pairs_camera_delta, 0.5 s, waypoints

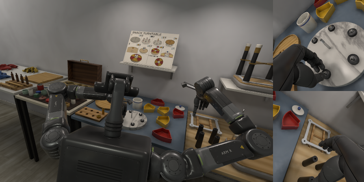R 365 120 866, -8 92 37, 55 -27 79, 96, tips 15 -12 123, 21 106 124, 4 106 125, -13 107 122, -28 104 102. L -100 174 981, -8 93 37, -35 32 -88, 4, tips 15 -38 124, 24 -56 125, 7 -58 126, -10 -40 66, -21 -39 59. Base. Camera 594, 8 -93 -37

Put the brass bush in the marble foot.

R: position x=+0 y=+1 z=+1 rotation rx=-0.1 ry=+0.0 rz=+0.0 thumb thumb_x=+0 thumb_y=+0 thumb_z=+0 | L: position x=-32 y=-24 z=+12 grip=+31 thumb thumb_x=+0 thumb_y=+19 thumb_z=+0 index index_x=+0 index_y=-18 index_z=+0 middle middle_x=+0 middle_y=-17 middle_z=-1 ring ring_x=+0 ring_y=+0 ring_z=+0 little little_x=-1 little_y=+0 little_z=+0 | base forward=+0 left=+0 turn_left=+0.0
